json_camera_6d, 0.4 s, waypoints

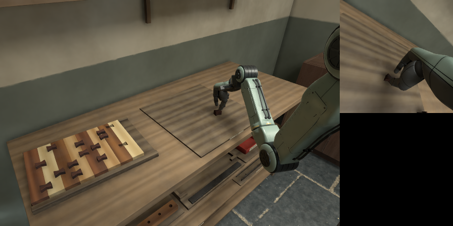R 248 -40 1102, -2 80 60, -31 -57 76, 8, tips 20 37 148, 21 76 150, 8 53 89, -13 49 79. Base. Camera 649, 0 -83 -56
{"arm": {"position": [0.248, -0.040, 1.102], "rotation": [-0.951, 0.171, -0.257, -0.308, -0.571, 0.761], "gripper": 0.008, "thumb": [0.020, 0.037, 0.148], "index": [0.021, 0.076, 0.150], "middle": [0.008, 0.053, 0.089], "ring": [-0.013, 0.049, 0.079]}, "base": [0.000, 0.000, 0.000]}

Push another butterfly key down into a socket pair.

{"arm": {"position": [0.249, -0.017, 1.114], "rotation": [-0.954, 0.167, -0.249, -0.300, -0.573, 0.763], "gripper": 0.008, "thumb": [0.020, 0.036, 0.148], "index": [0.020, 0.076, 0.150], "middle": [0.008, 0.052, 0.089], "ring": [-0.013, 0.049, 0.080]}, "base": [0.000, 0.000, 0.000]}
